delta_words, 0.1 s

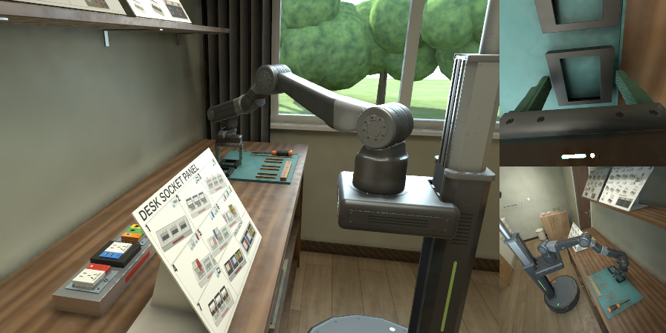R -93 513 1600, 0 100 0, -98 0 21, 95. Base. Camera 541, 0 32 95, 100 0 0

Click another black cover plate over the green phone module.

R right 1 up 1 tipaway 0 close 40 B500500500
